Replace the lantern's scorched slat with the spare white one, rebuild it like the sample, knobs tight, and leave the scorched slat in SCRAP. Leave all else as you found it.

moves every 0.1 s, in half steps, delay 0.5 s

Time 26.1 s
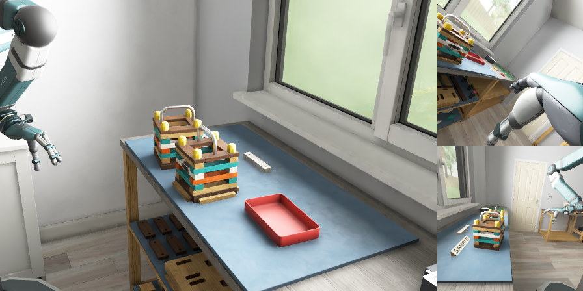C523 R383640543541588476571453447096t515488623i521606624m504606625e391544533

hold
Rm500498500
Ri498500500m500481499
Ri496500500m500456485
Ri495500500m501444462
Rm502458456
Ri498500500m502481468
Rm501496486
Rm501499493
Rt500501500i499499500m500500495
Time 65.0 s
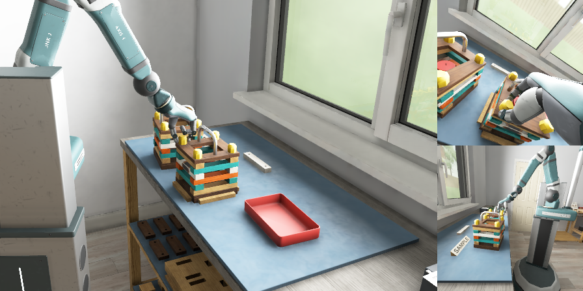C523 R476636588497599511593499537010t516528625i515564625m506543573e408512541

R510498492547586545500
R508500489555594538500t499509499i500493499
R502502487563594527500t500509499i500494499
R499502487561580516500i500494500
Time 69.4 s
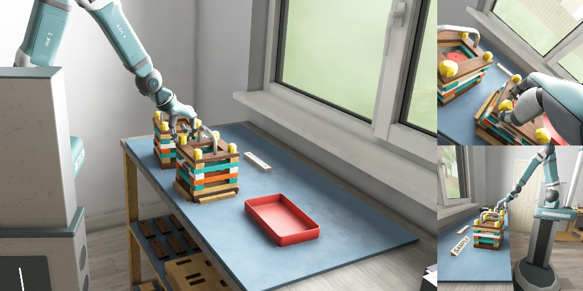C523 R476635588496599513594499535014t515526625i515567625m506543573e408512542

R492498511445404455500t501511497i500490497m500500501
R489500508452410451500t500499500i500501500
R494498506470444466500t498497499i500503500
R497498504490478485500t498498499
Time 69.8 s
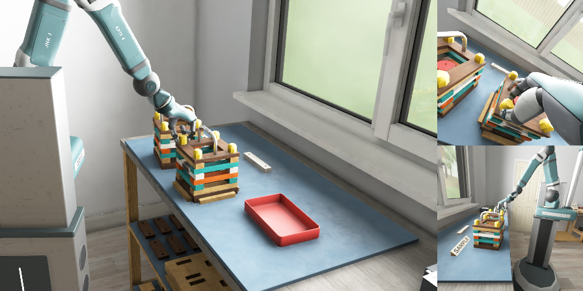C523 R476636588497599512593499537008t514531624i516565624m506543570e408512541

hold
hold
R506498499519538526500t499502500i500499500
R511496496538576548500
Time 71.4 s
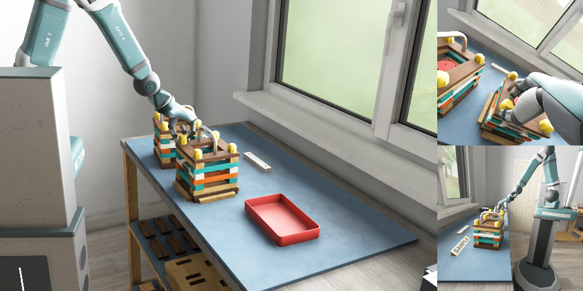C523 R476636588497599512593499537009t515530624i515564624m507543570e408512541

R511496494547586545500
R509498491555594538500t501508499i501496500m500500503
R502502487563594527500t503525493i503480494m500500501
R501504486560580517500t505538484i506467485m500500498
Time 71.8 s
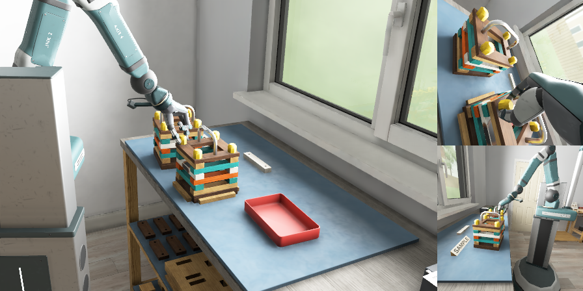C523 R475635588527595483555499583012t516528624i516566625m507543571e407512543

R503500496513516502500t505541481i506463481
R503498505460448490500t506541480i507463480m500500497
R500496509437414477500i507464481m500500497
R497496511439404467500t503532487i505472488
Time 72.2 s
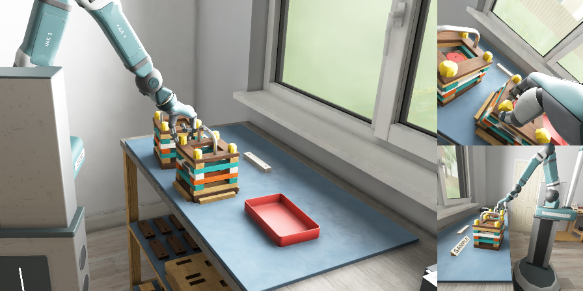C523 R476635588496599513594499535013t514527624i516566625m507543572e408512541

R491498509444402456500t498511497i501490497m500500501
R490500508456416453500t496498500i501501500
R499498503492482489500t496496500i501503500
R508496498525550529500
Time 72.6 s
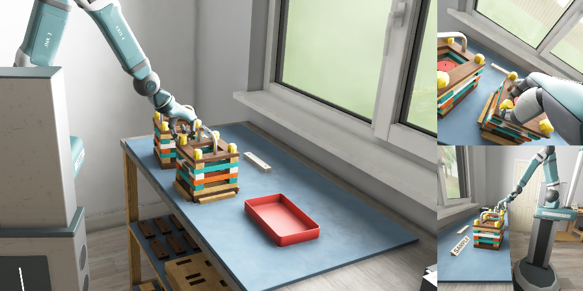C523 R476635588497599512593499536009t517529624i516564624m507543569e408512541

R512498493546584543500
R509500491555594538500t500508499i500497500m499500504
R502502487564594529500t502525493i502481494m499500502
R500502488560580517500t504538484i505468486m500501498
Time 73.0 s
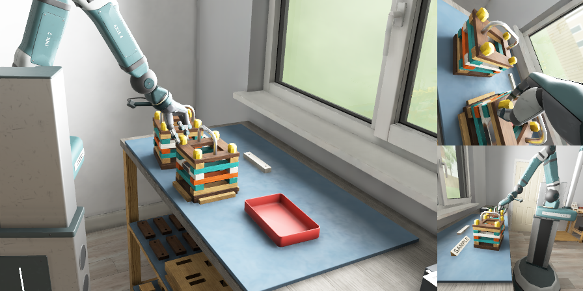C523 R475635588527595484556499583012t518528624i516566625m507543569e407512542

R503498496513516502500t506540481i506464482m500500497
R504494507460448490500t506539480i507464481m500500497
R501494511437414477500t505539481m500500497
R498496513439404467500t503531487i505472488m500500498
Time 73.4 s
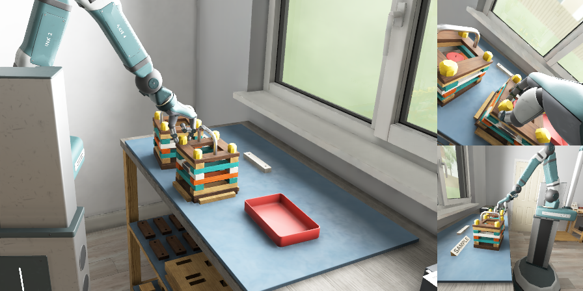C523 R476635588496599513594499535012t515527624i516566625m506543571e408512541

R492498511445404455500t500511497i502490497m500500501
R490498508456416453500t499499500i500501500
R498496505490480490500t499497500i499503500
R507496501526552531500
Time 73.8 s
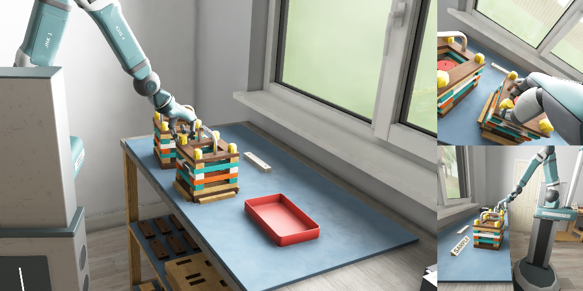C523 R476635587497599512593499537008t516531624i515564624m506543569e408512541

R511496494547586545500
R508498489555594538500t499501500i500497501m500500505
R502502487563594527500t500508499i501496500
R499504487561580516500t502524493i503481494m500500502
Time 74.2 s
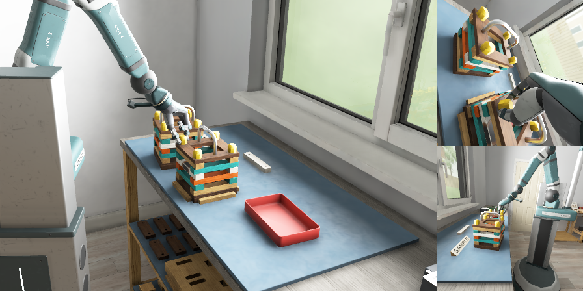C523 R475635588527595483555499583011t517528624i516566625m506543569e407512542

R501500497513516502500t504537484i505468485m500500497
R504496507458448491500t506540480i506464481
R501494511437414477500t506540481i506463481m500500497
R495496512441404466500t504530487i503472487
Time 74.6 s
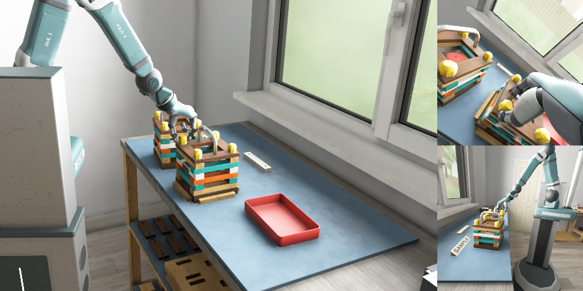C523 R476635588496599513594499535014t515526624i515567625m506543571e408512541

R492498511445404455500t500511497i501490497m500500501
R490498508457418455500t499499499i500501500
R497498504491482491500t499498499i499503500
R506496499526552531500
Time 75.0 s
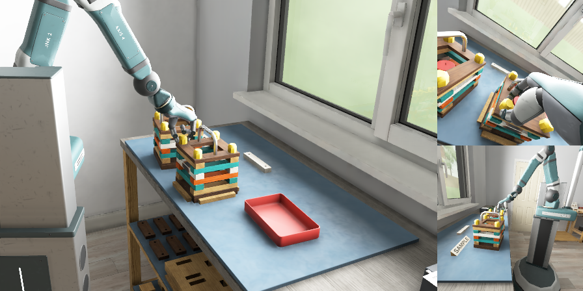C523 R476635587497599511593499537008t515531624i517564624m506543570e408512541

R511496494547586545500t499501500
R509498491556594540500t500499501i498498501m500500504
R502502487564594529500t501506500i499496500
R501502486560580517500t503522493i502482494m500501500
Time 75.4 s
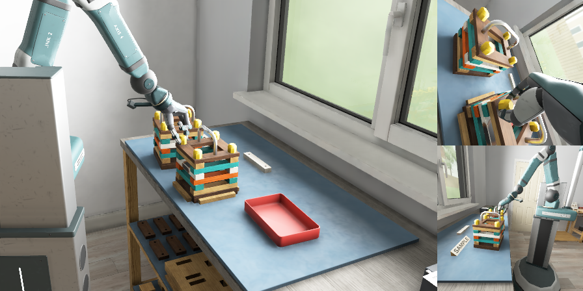C523 R475635588527595483555499583012t516528624i517566625m506543570e407512542

R502500495513516502500t504536485i505469485m500500497
R501498506460448490500t505539481i506465481
R500494512439414476500t505539481i506464481m500500497
R497496511439404467500t504530488i504472488m500500498
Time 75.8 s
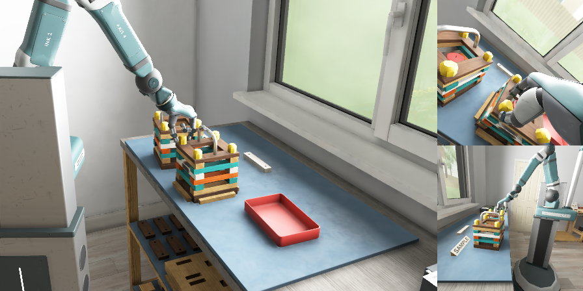C523 R476635588496599513594499535014t514525624i516567625m506543572e408512541

R493498508444404456500t501511497i502490497m500500501
R490498508452412451500t499499500i502501501
R491498505472444465500t498498500i502502500
hold
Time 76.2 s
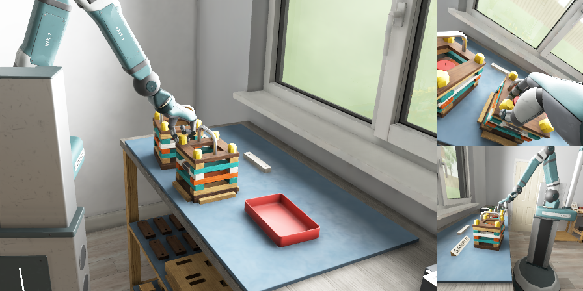C523 R476636588497599512593499537009t515530623i517564624m506543571e408512541

hold
Rt499501499
R501500502503506505500t499502499
R506498499518536524500t499502499
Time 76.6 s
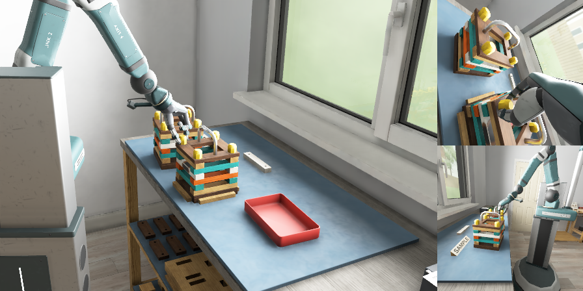C523 R476635588531593482551499586012t517528624i517565625m507543571e407512543

R511496496536572544500t499503499
R511496492550590546500
R508498489557594537500t501505499i499499500m500500503
R502500487563594527500t503521494i501483495m500500501
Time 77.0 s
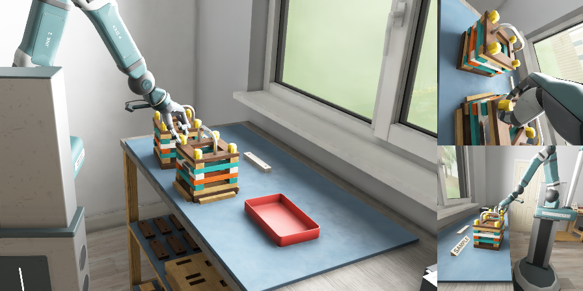C523 R475635588533593482548500588014t516526624i517566624m506543571e407512543

R502502487560580517500t505535486i504469486m500500497
R503500496513516502500t505538483i505465483m500500497
R503498505460448490500t505536484i505467484m500500497
R499498510437414477500t505537484i506467484m500500497
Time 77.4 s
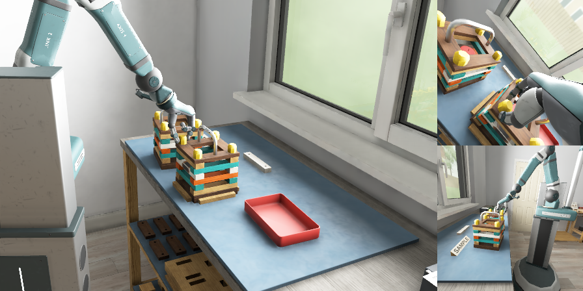C523 R476635588501600502586499551014t514526623i517566624m506543571e408512542

R497498511439404467500t503530488i504473488m500500498
R493500508444404456500t500511497i500490497m500500501
R489502506454416454500t498499500i499501500
R498500501490480490500t497498500i499502500
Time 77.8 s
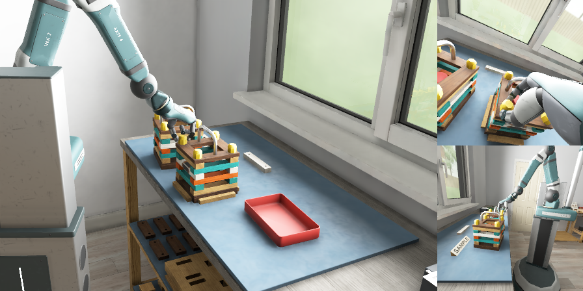C523 R476635588496597524598499521010t515529623i516564624m507543570e408512541

R508496498525550529500
R511498494547586545500
R509498491556594540500t501507499i501497500m500500504
R502500487563594527500t503523494i503482495m500500502
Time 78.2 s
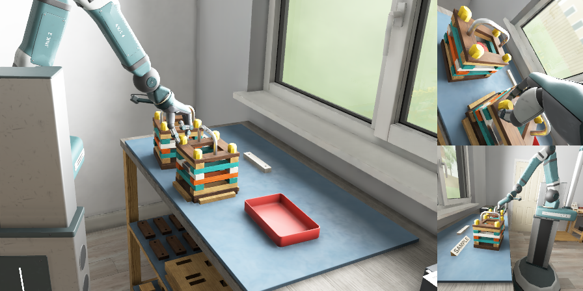C523 R476635588521597486562498578011t517528624i516565624m507543569e407512542

R501502486561580516500t505537485i505469486m500501499
R501500497513516502500t506540481i506464482m500500497
R502496508458448491500t506539481i505464481m500500497
R502494512437412477500i506463481m500500497
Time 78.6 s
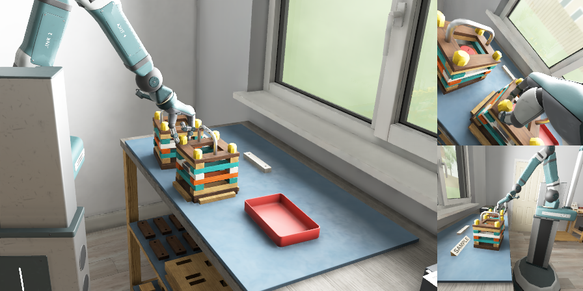C523 R476635588500600502586499551014t514525624i516566624m507543570e408512542

R498496513439404467500t504530488i505472488
R492498511445404455500t501511497i501490497m500500501
R490498508456418453500t499499500i500502500
R499496503492482489500t498498499i500503500
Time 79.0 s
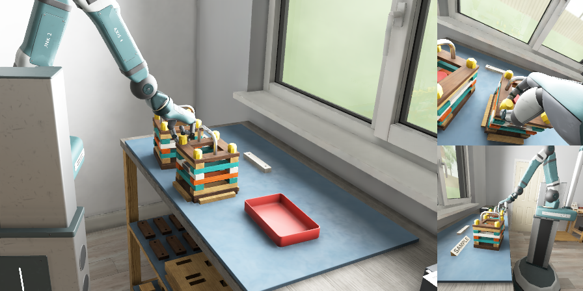C523 R476635587496597524598499521009t514530623i516565624m507544570e408512541

R507496501525552529500i500502500
R511496494547586545500
R509498491555594538500t501499501i500498501m499500505
R502500487563594527500t501505500i500496500
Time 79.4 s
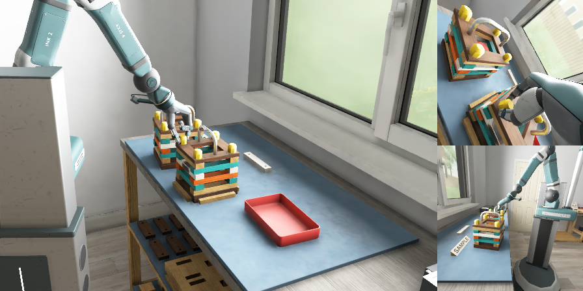C523 R476635588521597485562499578010t516529624i515565624m507544568e407512542

R499502487560580517500t503522494i503481494m500500501
R501502497513516502500t504536485i505468485m500500497
R501500506460448490500t506539482i506464482
R500496512437414477500t506539482i506463481m500500497
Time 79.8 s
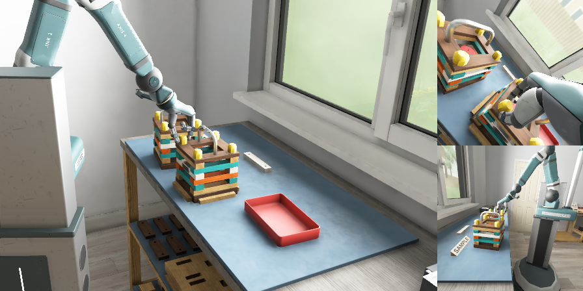C523 R476635588500600502586499550015t514525623i516567624m507544569e408512542

R495494512439404467500t504530488i503472488
R491498509445404455500t500511497i501490497m500500501
R490498508457418455500t499499499i501502500
R497496504491484491500
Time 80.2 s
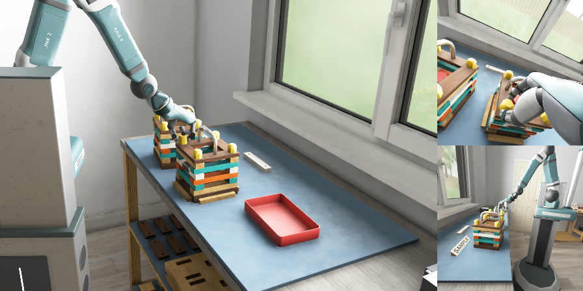C523 R476635587496597524598499521009t514530623i517564624m506543571e408512541

R508496498526554531500i500501500
R511496494547588545500t499501500
R509498491557594537500t501505500i499498500m500500503
R502502487565594526500t503522494i501482494m500500501
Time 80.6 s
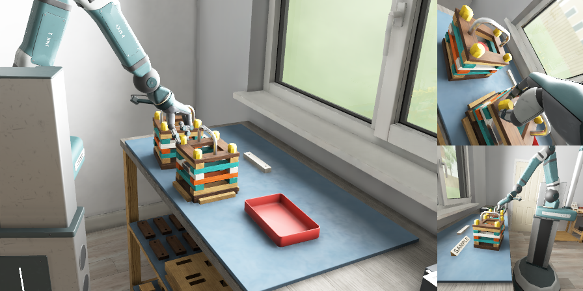C523 R476635588521597485561499579010t516529624i517564624m506543570e407512542

R499504487560580517500t505537485i504469486m500501498
R501500497511516503500t506540482i506465482m500500497
R503498505458448491500t506539482i506464481m500500497
R500496509437414477500m500500497
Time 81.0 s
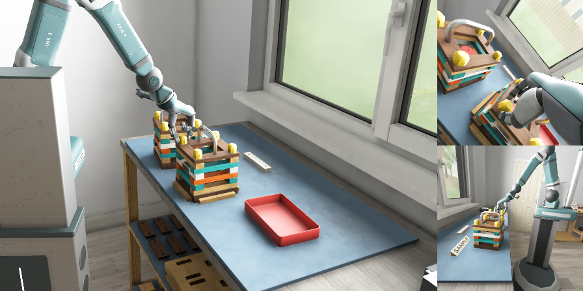C523 R476635588500600502586499551014t514525624i517566625m506543571e408512542

R495496512439404467500t503530488i505472488m500500498
R491498509445404455500t500511497i501490497m500500501
R489500506456418453500t499499500i499501500
R498498501490482490500t499497500i499503500
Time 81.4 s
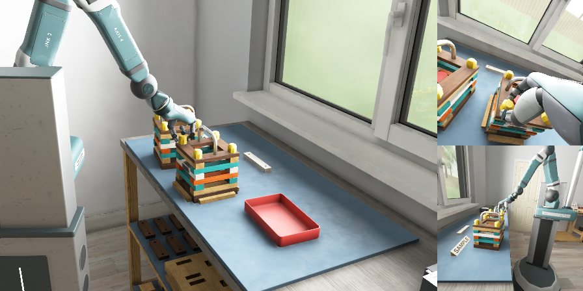C523 R476635588496597524598499521009t515529624i515564624m506544570e408512541

R508496498524550532500
R511496494547584545500
R507498492555594538500t500507499i500497500m500500505
R502500487563594527500t502524493i503482495m500500502
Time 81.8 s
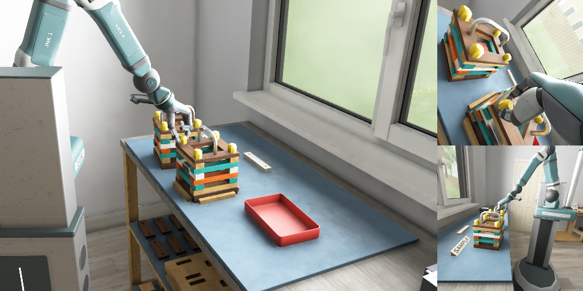C523 R476635588521597486562498578010t516529624i516564624m506544568e407512542

R501502486560580517500t504538484i505468486m500500499
R501500497513516502500t505538483i506466484
R502498508460448490500t504530488i503472488m500500497
R501496511437412477500t503525491i502476491m500500497
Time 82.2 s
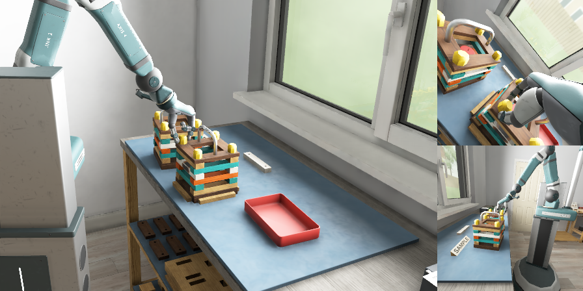C523 R476635588501600502586499551015t515525624i515567624m506544569e408512542

R497496511439404467500t502522493i502481493m500500498
R491500509445404455500t500508498i500493498m500500501
R489502506452410451500t497499500i501501500
R493500504470444466500t497498500i501503500
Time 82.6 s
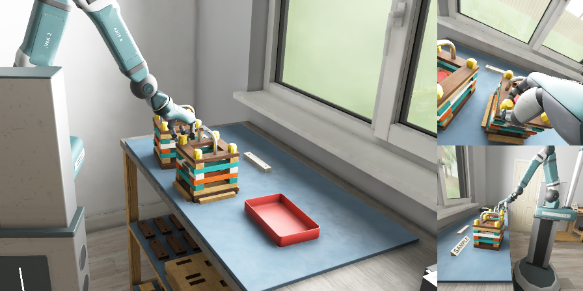C523 R476635588496597524598499521009t515530624i516565624m506543570e408512541

R497500504490478485500
hold
Ri500499500
Rt499501499i499498500
